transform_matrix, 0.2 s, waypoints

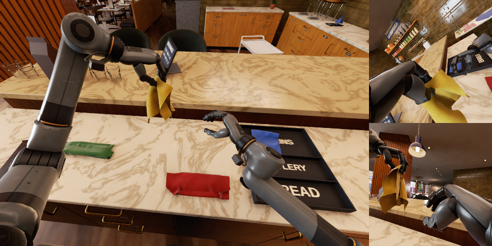R 516 -41 246, 41 75 -52, 77 2 64, 24, tips 17 26 124, 25 67 125, 6 67 125, -14 67 121. L 550 136 388, 14 -26 -96, -45 84 -29, 0, tips 18 -43 121, 24 -57 124, 6 -58 124, -13 -54 121. Base. Head 6 46. Camera 131 8 644, 69 7 -72, 10 -100 0
right matrix: -0.488 0.772 0.408 0.516 0.663 0.023 0.748 -0.041 0.568 0.636 -0.523 0.246; gripper: 0.024; thumb: 0.017 0.026 0.124; index: 0.025 0.067 0.125; middle: 0.006 0.067 0.125; ring: -0.014 0.067 0.121
left matrix: -0.880 -0.453 0.144 0.550 -0.476 0.841 -0.256 0.136 -0.005 -0.294 -0.956 0.388; gripper: 0.000; thumb: 0.018 -0.043 0.121; index: 0.024 -0.057 0.124; middle: 0.006 -0.058 0.124; ring: -0.013 -0.054 0.121
base: 0.000 0.000 0.000
head: 0.098 0.799

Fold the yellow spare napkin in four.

right matrix: -0.474 0.762 0.441 0.518 0.599 -0.089 0.796 -0.043 0.646 0.641 -0.415 0.249; thumb: 0.017 0.026 0.123; index: 0.025 0.067 0.124
left matrix: -0.879 -0.454 0.143 0.550 -0.476 0.841 -0.256 0.133 -0.005 -0.293 -0.956 0.395; thumb: 0.021 -0.062 0.112; index: 0.023 -0.044 0.118; middle: 0.006 -0.051 0.121
